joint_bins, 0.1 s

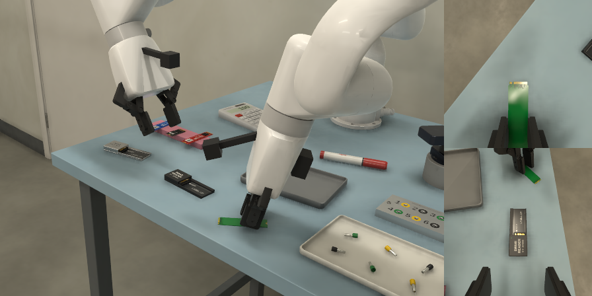R joints 38 38 -30 91 46 79 -137, 560 -85 110, -33 41 -85, 78 63 0, 56. L joints 31 9 -3 150 -31 7 48, 415 116 28, 25 -5 -97, -18 -98 0, 20. Camera 569 772 433, -14 -90 -41, -99 14 3

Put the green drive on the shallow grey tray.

128 128 128 128 128 128 128 161 126 118 135 130 140 136 120 0
